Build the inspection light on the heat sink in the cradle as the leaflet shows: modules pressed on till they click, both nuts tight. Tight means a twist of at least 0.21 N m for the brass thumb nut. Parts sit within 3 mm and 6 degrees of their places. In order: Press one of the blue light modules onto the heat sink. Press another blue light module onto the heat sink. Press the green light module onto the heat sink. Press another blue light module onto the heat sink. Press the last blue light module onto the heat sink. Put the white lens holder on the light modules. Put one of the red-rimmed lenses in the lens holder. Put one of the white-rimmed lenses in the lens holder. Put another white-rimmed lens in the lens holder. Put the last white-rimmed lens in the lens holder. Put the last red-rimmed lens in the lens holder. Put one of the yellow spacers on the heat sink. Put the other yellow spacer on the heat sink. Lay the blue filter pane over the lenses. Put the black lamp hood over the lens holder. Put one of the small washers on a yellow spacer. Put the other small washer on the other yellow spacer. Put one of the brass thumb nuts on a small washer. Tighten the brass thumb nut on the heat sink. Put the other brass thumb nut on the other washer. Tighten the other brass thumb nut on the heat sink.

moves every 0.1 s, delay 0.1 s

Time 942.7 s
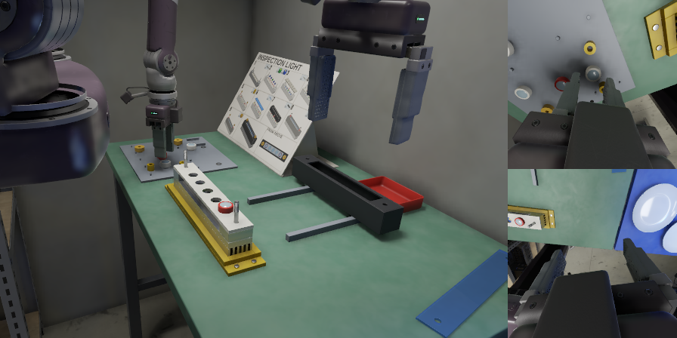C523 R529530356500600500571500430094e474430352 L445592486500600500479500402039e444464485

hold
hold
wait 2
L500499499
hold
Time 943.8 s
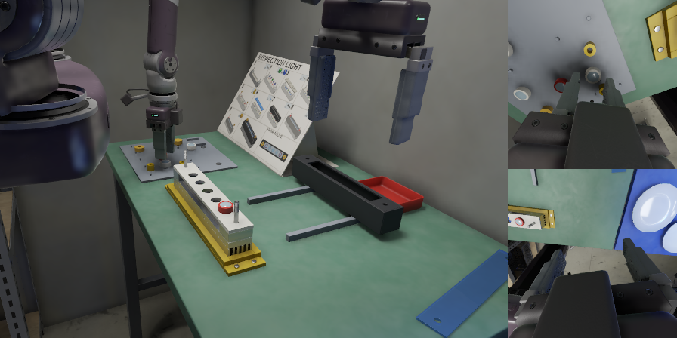C523 R529530356500600500571500430094e474430352 L446593486500600500479500402039e445465485

L501511498
L500512499
L499510499
L499507499
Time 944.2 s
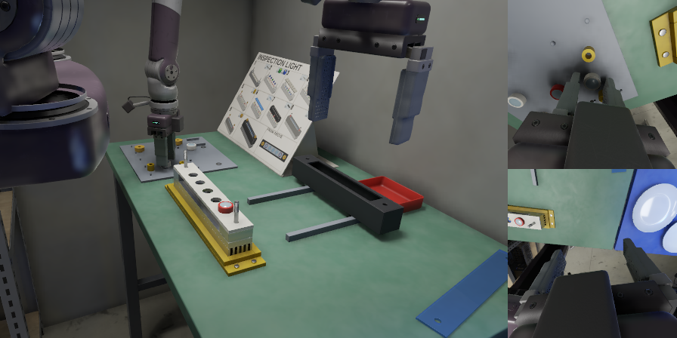C523 R529530356500600500571500430094e474430352 L446598485500600500479500402039e447469485

L499503500
hold
hold
L500499499500500500461
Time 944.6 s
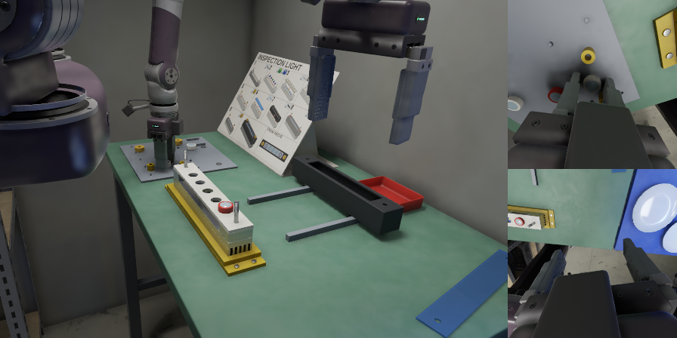C523 R529530356500600500571500430094e474430352 L446599485500600500479500402039e447471486

hold
hold
L499499500
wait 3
L499491499
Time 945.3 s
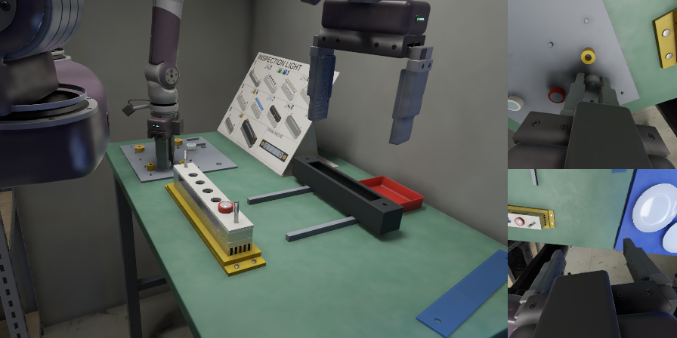C523 R529530356500600500571500430094e474430352 L446599485500600500479500402026e447471486

L499481499500501500500
L500465497500505500500
L502453493500509500500
Re501499500 L507448485499512500500e486452466
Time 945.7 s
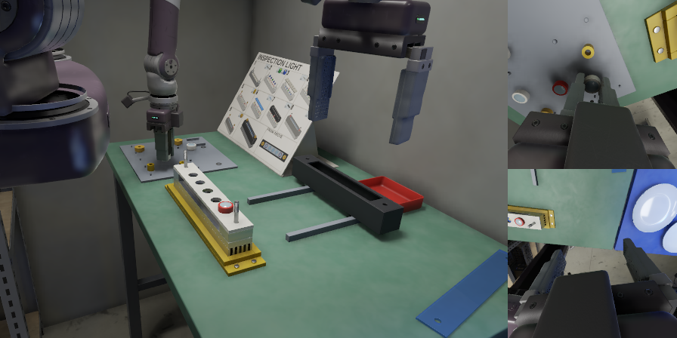C523 R529530356500600500571500430094e474430352 L446594485500600500478500402026e445464483

L512452476499514500500
L518464465499515500500
L524476457500514500500
L528488451499514501500
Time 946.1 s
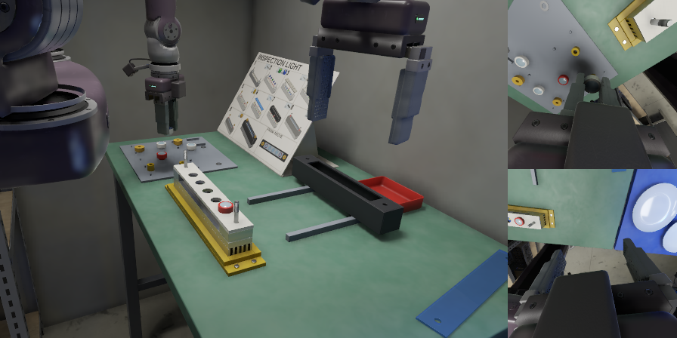C523 R529530356500600500571500430094e474430352 L451573476501600500459501409026e441446468

L529495449499515501500
L529499448499515500500
L528499448499514499500
L528499447499514499500
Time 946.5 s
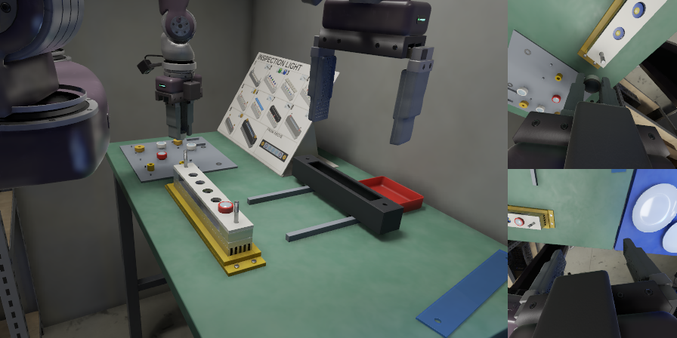C523 R529530356500600500571500430094e474430352 L463570456499600501441500419026e449444450

L529499447499515499500
L528499448499515500500
L528500448498514500500
L527502449498514500500
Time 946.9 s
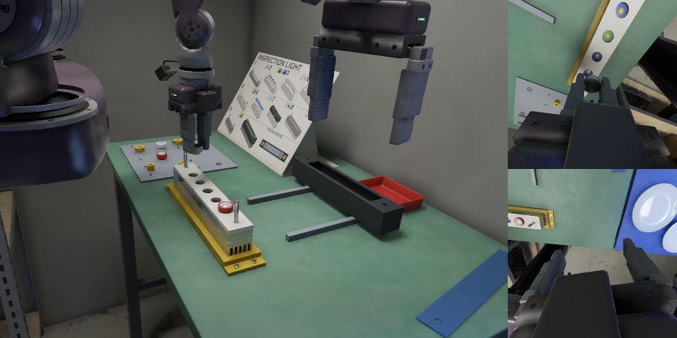C523 R529530356500600500571500430094e474430352 L474570435500600501425501433026e453445433

L525507453499514499500
L518517466499512499500
L510526480499510500500
L504525492499507500500
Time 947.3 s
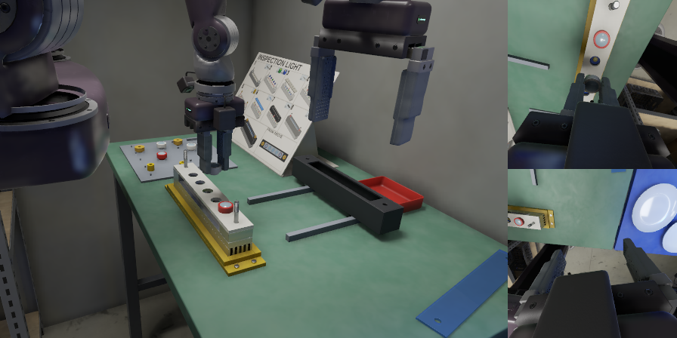C523 R529530356500600500571500430094e474430352 L485573416500600501414500449026e458451421

L500517498
L499508501499501499500
hold
hold
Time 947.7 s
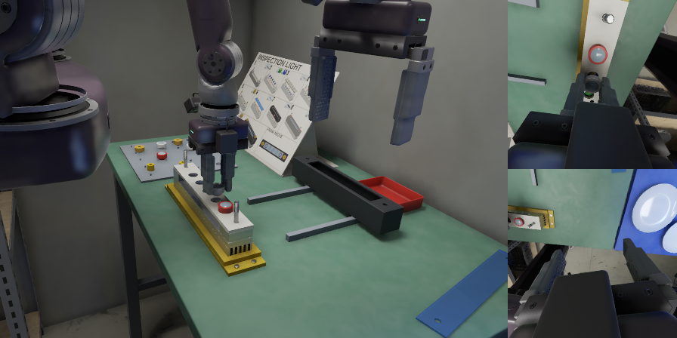C523 R529530356500600500571500430094e474430352 L486581414499600500411499454026e462457419

hold
L498503499
L498506499
L498507500
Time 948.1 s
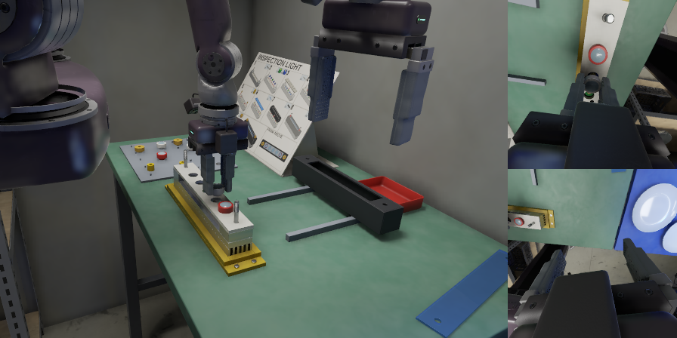C523 R529530356500600500571500430094e474430352 L486582414500600500411500454026e462458419

L499507500
L499506500
L499504500
L498502501
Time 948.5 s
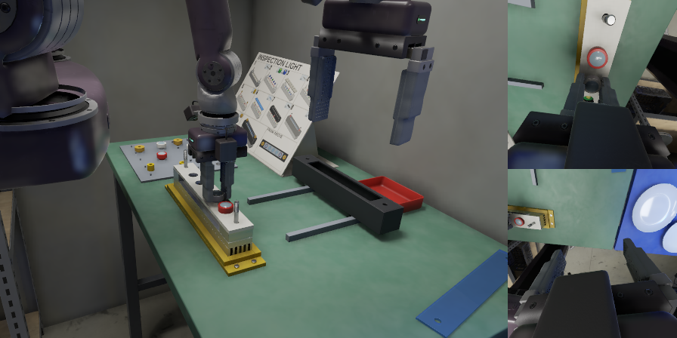C523 R529530356500600500571500430094e474430352 L486585414499600500411499454026e464460419

hold
hold
hold
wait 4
L498499501500500500513
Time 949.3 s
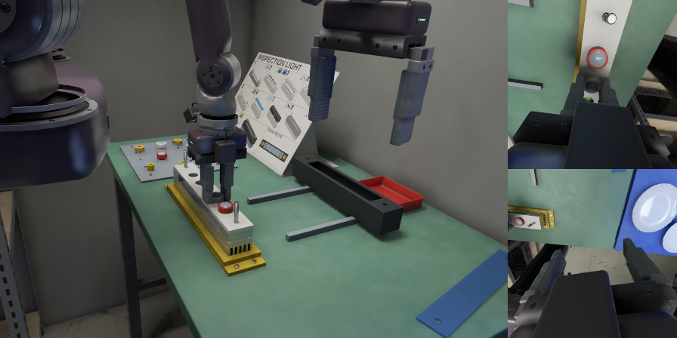C523 R529530356500600500571500430094e474430352 L485586414500600500411500454026e464461419

hold
hold
L499500500
hold
hold
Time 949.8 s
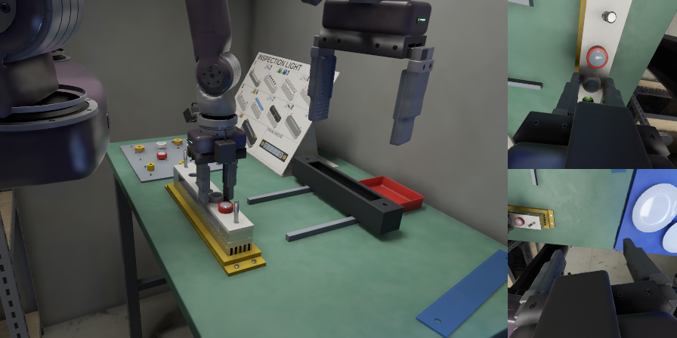C523 R529530356500600500571500430094e474430352 L485586414499600500411499454039e464461419

hold
L499491501
L498482502
L496471509
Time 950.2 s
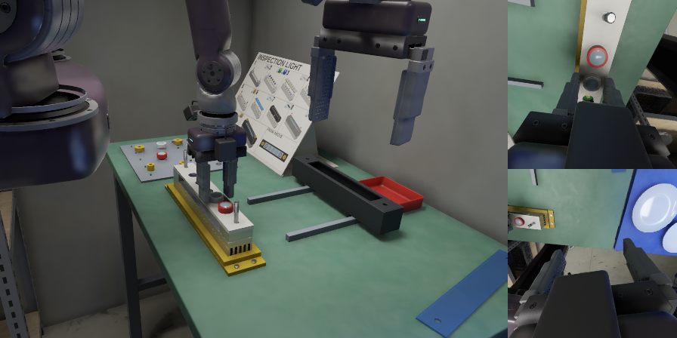C523 R529530356500600500571500430094e474430352 L485584414500600500411500454039e464460419

L493467520
L489475535
L486488548
L485496555
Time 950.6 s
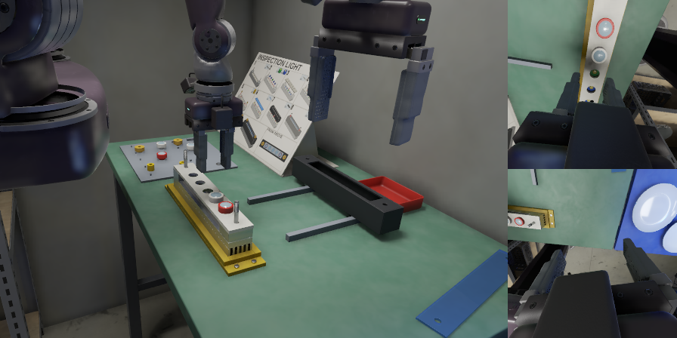C523 R529530356500600500571500430094e474430352 L483573425500600499411500454039e458450425

L484499556501499500500
L484500556
L483500556
L483500556
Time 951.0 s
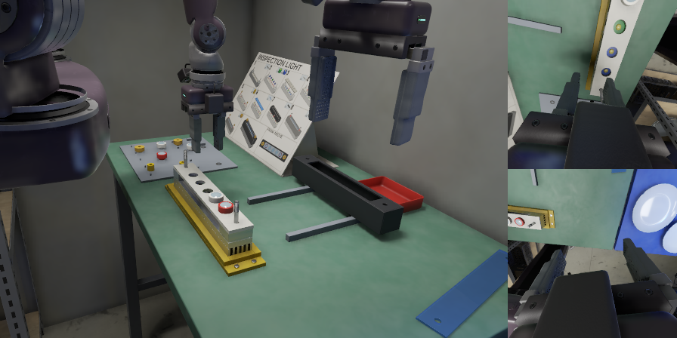C523 R529530356500600500571500430094e474430352 L477572447500600499411500454039e455448441

L484499556
L484499557
L484500556
L484500556
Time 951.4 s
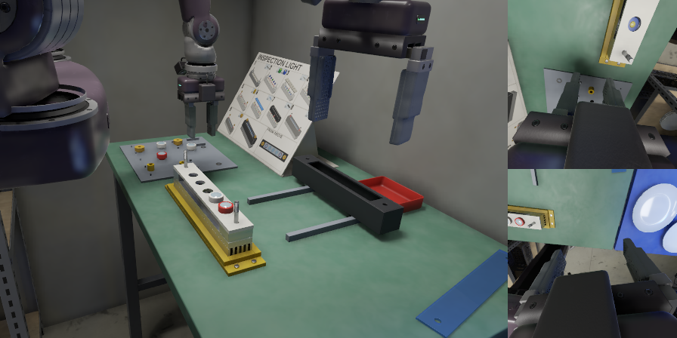C523 R529530356500600500571500430094e474430352 L471572470500600499411500454039e450448458

L484500556
L484500556
L484501556
L485505555501499500500
